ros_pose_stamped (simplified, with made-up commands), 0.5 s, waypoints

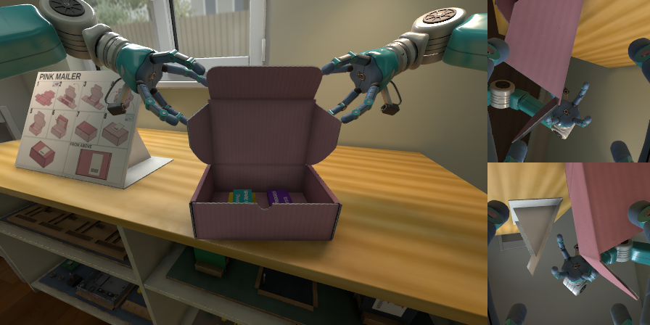R 556 -166 210, -8 87 -48, -61 34 72, 117, tips 0 -65 123, 65 0 123, 0 65 123, -65 0 123. L 534 101 208, -4 -85 -52, 53 42 -73, 116, tips 0 65 123, 65 0 123, 0 -65 123, -65 0 123. Base. Head 0 24. Camera 171 0 237, 91 0 -41, 0 -100 0
right_pose: {position: {x: 0.5558, y: -0.1665, z: 0.2101}, orientation: {x: -0.297, y: 0.807, z: 0.494, w: 0.130}}
right_gripper: {position: 0.1167}
right_thumb: {thumb_x: 0.0000, thumb_y: -0.0650, thumb_z: 0.1234}
right_index: {index_x: 0.0647, index_y: 0.0000, index_z: 0.1231}
right_middle: {middle_x: 0.0000, middle_y: 0.0650, middle_z: 0.1229}
right_ring: {ring_x: -0.0651, ring_y: 0.0000, ring_z: 0.1231}
left_pose: {position: {x: 0.5342, y: 0.1011, z: 0.2077}, orientation: {x: 0.252, y: 0.834, z: -0.475, w: 0.119}}
left_gripper: {position: 0.1161}
left_thumb: {thumb_x: 0.0000, thumb_y: 0.0649, thumb_z: 0.1230}
left_index: {index_x: 0.0649, index_y: 0.0000, index_z: 0.1231}
left_middle: {middle_x: 0.0000, middle_y: -0.0646, middle_z: 0.1230}
left_ring: {ring_x: -0.0649, ring_y: 0.0000, ring_z: 0.1230}
base: {forward: 0.0000, left: 0.0000, turn_left: 0.000}
head: {pan: -0.001, tilt: 0.418}

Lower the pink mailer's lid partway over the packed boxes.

right_pose: {position: {x: 0.5556, y: -0.1668, z: 0.2102}, orientation: {x: -0.297, y: 0.807, z: 0.493, w: 0.130}}
right_gripper: {position: 0.1170}
right_thumb: {thumb_x: 0.0000, thumb_y: -0.0651, thumb_z: 0.1241}
right_index: {index_x: 0.0650, index_y: 0.0000, index_z: 0.1226}
right_middle: {middle_x: 0.0000, middle_y: 0.0657, middle_z: 0.1230}
right_ring: {ring_x: -0.0646, ring_y: 0.0000, ring_z: 0.1233}
left_pose: {position: {x: 0.5523, y: 0.0974, z: 0.2109}, orientation: {x: 0.288, y: 0.809, z: -0.492, w: 0.143}}
left_gripper: {position: 0.1162}
left_thumb: {thumb_x: 0.0000, thumb_y: 0.0651, thumb_z: 0.1230}
left_index: {index_x: 0.0653, index_y: 0.0000, index_z: 0.1228}
left_middle: {middle_x: 0.0000, middle_y: -0.0651, middle_z: 0.1227}
left_ring: {ring_x: -0.0651, ring_y: 0.0000, ring_z: 0.1227}
base: {forward: 0.0001, left: 0.0000, turn_left: -0.001}
